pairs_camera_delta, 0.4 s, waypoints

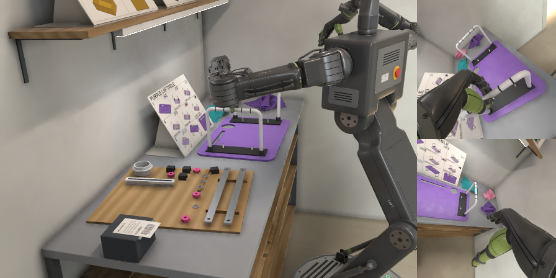R 549 -419 1916, 5 93 36, -70 -23 68, 96, tips 15 -12 123, 21 106 124, 4 106 125, -13 107 122, -28 104 102. L 100 -124 1750, 4 94 34, -33 34 -88, 11, tips 16 -33 124, 23 -60 125, 8 -59 125, -10 -43 56, -22 -42 51. Base. Camera 742, -5 -93 -36

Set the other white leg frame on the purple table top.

R: position x=+0 y=+0 z=+0 rotation rx=+0.1 ry=+0.0 rz=+0.0 | L: position x=+0 y=+0 z=+0 rotation rx=-0.1 ry=-0.1 rz=+0.0 grip=+12 thumb thumb_x=+0 thumb_y=+8 thumb_z=+0 index index_x=+0 index_y=-8 index_z=+0 middle middle_x=+0 middle_y=-9 middle_z=+0 ring ring_x=+0 ring_y=+0 ring_z=+1 little little_x=+1 little_y=+1 little_z=+1 | base forward=+0 left=+0 turn_left=+0.0
